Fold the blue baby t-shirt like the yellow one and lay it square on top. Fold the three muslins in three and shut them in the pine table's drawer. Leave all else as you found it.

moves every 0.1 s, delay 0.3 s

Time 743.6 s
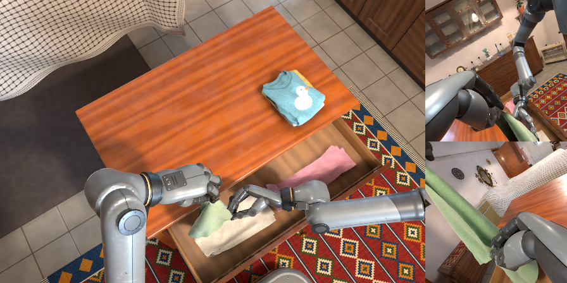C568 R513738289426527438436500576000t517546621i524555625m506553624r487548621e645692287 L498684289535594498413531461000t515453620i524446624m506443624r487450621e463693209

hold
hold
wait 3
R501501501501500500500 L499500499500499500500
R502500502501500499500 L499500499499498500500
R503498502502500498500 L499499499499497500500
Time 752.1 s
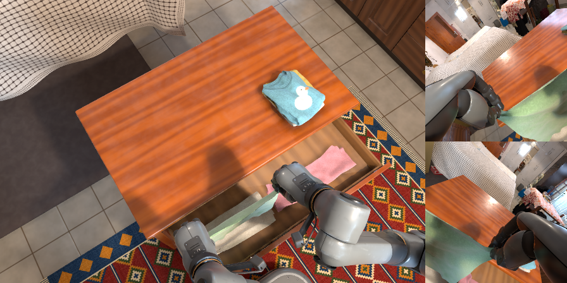C568 R541707298498600504449495586000t517547621i524555625m506553624r487548621e624717264 L493707270499600504551504414000t515452620i524446624m506444625r487451621e482715179

R505507491e490506473 L504508491498499499500e536508497
R504507492499500499500e492504477 L503507492e531505498
R504506494499500498500e493502482 L502506493499500500500e525503498
R503505496e494501487 L502504495499500500500e518501500
R501504497e495501491 L502503497499500500500e512501502
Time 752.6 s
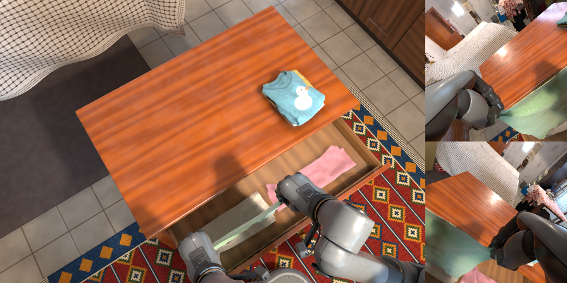C568 R543710293499600501449498586000t517547621i524555625m506553624r487548621e619722247 L495710264500600501551501414000t515452620i524446624m506444625r487451621e504722176

hold
R501501500
hold
hold
R500501500
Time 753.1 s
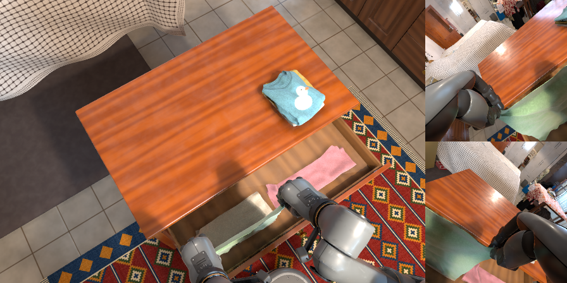C568 R544712291500600501449500586000t517547621i524555625m506553624r487548621e617723239 L496712262500600500551499414000t515452620i524446624m506444625r487451621e513723175

hold
hold
hold
hold
hold
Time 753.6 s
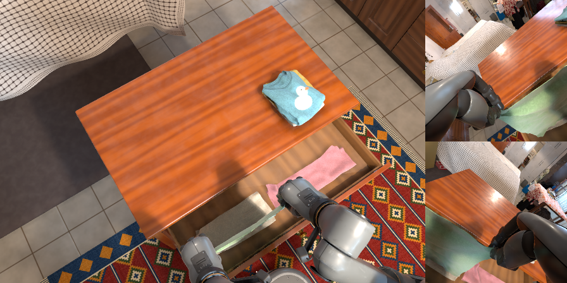C568 R544712291500600501449500586000t517547621i524555625m506553624r487548621e617723240 L496712262500600499551499414000t515452620i524446624m506444625r487451621e513723175

hold
hold
R500503500 L500503500
R500505501 L500505501
R500508502501500501500 L499508501501500501500
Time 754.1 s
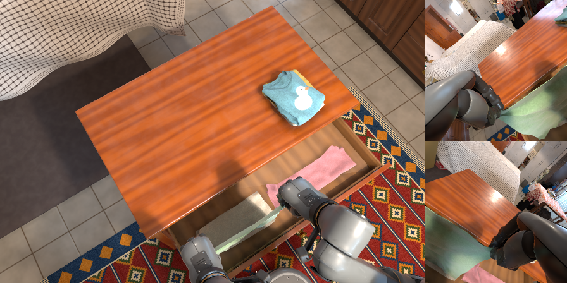C568 R544712291500600501449500586000t517547621i524555625m506553624r487548621e617723240 L496712262500600500551499414000t515452620i524446624m506444625r487451621e513723175

R499510502 L498510501
R498512502501500501500 L498512502502500501500e492498488
R498513504e511498503 L497514504502500501500e484497486
R497514506502501501500e512498506 L496515505502500501500e488498489
R497514507502501501500 L496514506502501501500
